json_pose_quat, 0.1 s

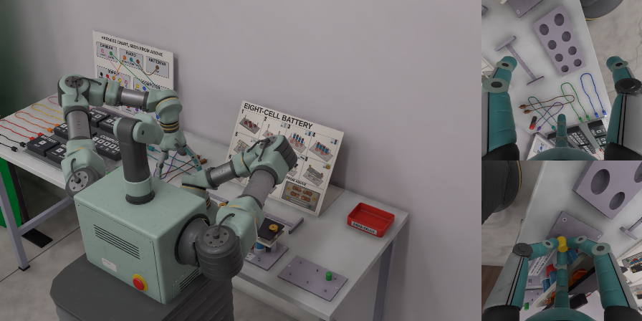R 382 86 46, 32 -1 -95, 95 1 32, 15, tips 0 -14 146, 15 9 146, -12 8 147. L 434 289 190, 0 -1 -100, -100 -5 0, 142, tips 0 82 146, 71 -41 147, -71 -41 147. Base. Camera -717 -860 1263, 67 51 -55, 59 -81 -3
{"right": {"position": [0.382, 0.086, 0.046], "rotation": [0.121, 0.693, 0.702, 0.111], "gripper": 0.015, "thumb": [0.000, -0.014, 0.146], "index": [0.015, 0.009, 0.146], "middle": [-0.012, 0.008, 0.147]}, "left": {"position": [0.434, 0.289, 0.190], "rotation": [0.003, 0.724, -0.690, 0.002], "gripper": 0.142, "thumb": [0.000, 0.082, 0.146], "index": [0.071, -0.041, 0.147], "middle": [-0.071, -0.041, 0.147]}, "base": [0.000, 0.000, 0.000]}

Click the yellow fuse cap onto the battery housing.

{"right": {"position": [0.382, 0.086, 0.039], "rotation": [0.121, 0.694, 0.702, 0.110], "gripper": 0.000, "thumb": [0.000, -0.012, 0.145], "index": [0.010, 0.006, 0.144], "middle": [-0.007, 0.006, 0.145]}, "left": {"position": [0.435, 0.289, 0.190], "thumb": [0.000, 0.082, 0.147], "index": [0.071, -0.041, 0.146]}}
